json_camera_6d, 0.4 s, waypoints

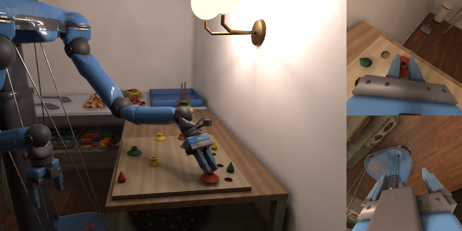R -442 280 838, -1 96 29, -31 27 -91, 94. L 128 182 820, 41 81 -43, -84 15 -52, 24. Base. Camera 1276, 1 -96 -29
{"right": {"position": [-0.442, 0.280, 0.838], "rotation": [0.951, 0.097, -0.293, -0.309, 0.271, -0.912], "gripper": 0.094}, "left": {"position": [0.128, 0.182, 0.820], "rotation": [0.356, -0.573, -0.738, -0.842, 0.146, -0.520], "gripper": 0.024}, "base": [0.000, 0.000, 0.000]}

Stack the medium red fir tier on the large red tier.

{"right": {"position": [-0.442, 0.280, 0.838], "rotation": [0.951, 0.097, -0.293, -0.309, 0.271, -0.912], "gripper": 0.094}, "left": {"position": [0.128, 0.143, 0.808], "rotation": [0.356, -0.574, -0.737, -0.842, 0.145, -0.520], "gripper": 0.000}, "base": [0.000, 0.000, 0.000]}
